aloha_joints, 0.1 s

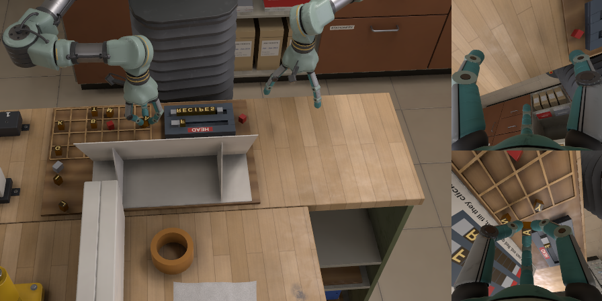R joints 81 41 -84 120 -134 111 104, 435 -161 932, 4 4 -100, -46 89 1, 17, tips 0 -16 146, 14 8 146, -14 8 146. L joints 104 53 -103 115 -115 102 -60, 443 260 990, 0 0 -100, 0 -100 0, 142, tips 0 82 147, 71 -41 147, -71 -41 147. Torso joints 375. Base. Camera 1572 -190 2214, -60 14 -78, 19 98 2
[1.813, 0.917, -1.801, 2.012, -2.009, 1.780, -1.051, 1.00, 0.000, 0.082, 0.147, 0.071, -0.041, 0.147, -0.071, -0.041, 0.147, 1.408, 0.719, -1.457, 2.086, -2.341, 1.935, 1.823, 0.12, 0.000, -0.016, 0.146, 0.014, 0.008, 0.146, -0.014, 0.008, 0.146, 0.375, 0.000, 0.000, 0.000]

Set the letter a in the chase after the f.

[1.813, 0.918, -1.801, 2.013, -2.009, 1.780, -1.050, 1.00, 0.000, 0.082, 0.147, 0.071, -0.041, 0.147, -0.071, -0.041, 0.147, 1.440, 0.541, -1.503, 2.052, -2.341, 1.927, 1.713, 0.02, 0.000, -0.013, 0.145, 0.010, 0.006, 0.144, -0.010, 0.006, 0.144, 0.375, 0.000, 0.000, 0.000]
